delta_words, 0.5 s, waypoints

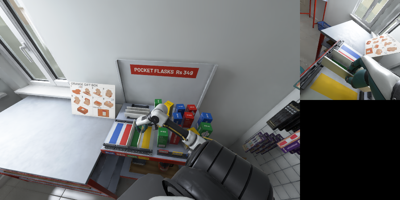R -58 608 384, -7 99 -7, -99 -6 15, 1, tips 15 38 124, 24 55 125, 6 55 126, -10 43 56, -22 41 52. Base. Head -40 40. Camera 674, 0 65 76, 100 0 0

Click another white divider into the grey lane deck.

R down 13 away 3 tipaway 1 close 1t502507498i499496499m500497499r500499500l501500500 B500500500 E501500
